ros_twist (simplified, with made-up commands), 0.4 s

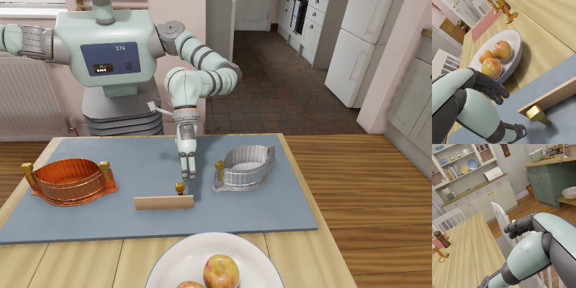R 453 -314 342, 74 55 -38, 57 -82 -7, 81, tips 13 -10 103, 18 89 104, 3 90 105. L 683 148 125, -1 -6 -100, -100 2 1, 43, tips 13 -11 104, 18 -67 105, 3 -67 105. Base. Camera 1166 67 562, -76 25 -59, 30 95 3

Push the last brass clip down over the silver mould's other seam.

right_twist: {linear: {x: 0.000, y: 0.000, z: 0.000}, angular: {x: 0.00, y: 0.00, z: 0.00}}
right_gripper: {position: 0.081}
right_thumb: {thumb_x: 0.000, thumb_y: 0.000, thumb_z: 0.000}
right_index: {index_x: 0.000, index_y: 0.000, index_z: 0.000}
right_middle: {middle_x: 0.000, middle_y: 0.000, middle_z: 0.000}
left_twist: {linear: {x: 0.006, y: -0.035, z: -0.027}, angular: {x: 0.01, y: 0.00, z: -0.11}}
left_gripper: {position: 0.044}
left_thumb: {thumb_x: 0.000, thumb_y: 0.000, thumb_z: 0.000}
left_index: {index_x: 0.000, index_y: 0.000, index_z: 0.000}
left_middle: {middle_x: 0.000, middle_y: 0.000, middle_z: 0.000}
cmd_vel: {linear: {x: 0.000, y: 0.000}, angular: {z: 0.000}}
